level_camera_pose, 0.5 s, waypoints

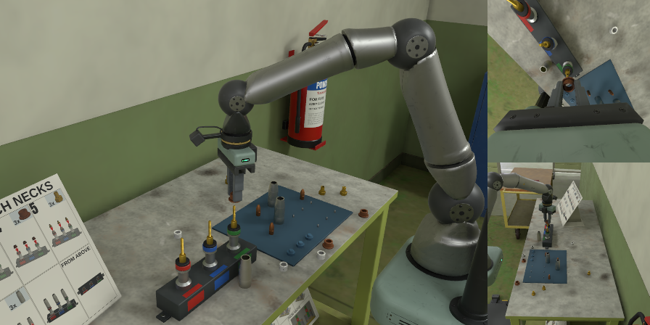R -8 508 932, 0 100 0, -38 0 93, 21. Base. Camera 1525, 1 42 91, 100 -2 0
R498627483500600500462500593021 B500500500

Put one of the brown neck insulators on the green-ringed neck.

R498629482500600500462500592000
